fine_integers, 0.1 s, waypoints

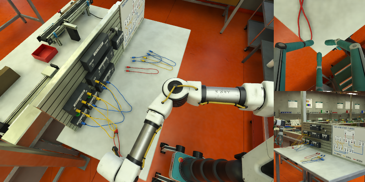R 479 136 63, -24 -8 -97, -92 -29 26, 35, tips 0 -24 199, 20 12 199, -21 12 199. Base. Camera 471 135 899, 14 -47 -87, -95 -32 2
47924,13574,6313,23607,-17267,-2233,3474,0,-2400,19923,2040,1182,19942,-2068,1164,19912,0,0,0

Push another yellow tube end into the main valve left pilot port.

49342,14556,2761,21635,-19897,-2620,3494,0,-2415,19910,2017,1168,19901,-1980,1177,19860,-1,22,-2
